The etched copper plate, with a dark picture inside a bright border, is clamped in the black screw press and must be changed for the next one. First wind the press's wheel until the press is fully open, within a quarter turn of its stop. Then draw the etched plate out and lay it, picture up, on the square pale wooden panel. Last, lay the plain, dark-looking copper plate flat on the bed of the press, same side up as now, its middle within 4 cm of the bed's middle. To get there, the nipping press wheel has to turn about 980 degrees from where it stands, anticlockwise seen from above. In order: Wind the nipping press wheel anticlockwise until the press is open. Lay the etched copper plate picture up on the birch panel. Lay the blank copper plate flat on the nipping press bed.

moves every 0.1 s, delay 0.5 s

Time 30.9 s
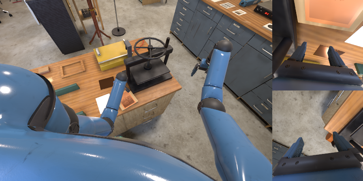C559 R603651369500600500406500535094e577614297 L458699387479590537414501449069e454649287

L480497510503503502500
L490498505502501501500
hold
hold
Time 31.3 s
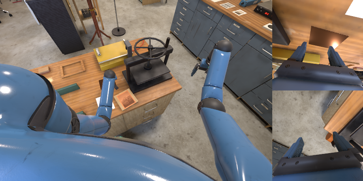C559 R604651369500600500406500535094e577614297 L440696398481586547408501461069e450648290

hold
hold
L500510500
L500521500
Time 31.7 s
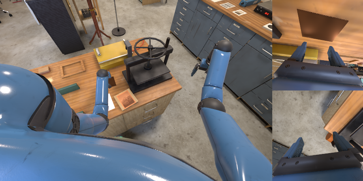C559 R604651369500600500406500535094e577614297 L430695402481583553406500467069e448648292

L500526500
L500526499
L500522499
L500517499
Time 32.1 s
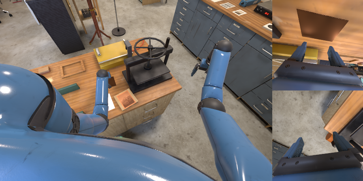C559 R604651369500600500406500535094e577614297 L430696402481582553406500466069e448648291

L500514500
L501515498
L501516498
hold
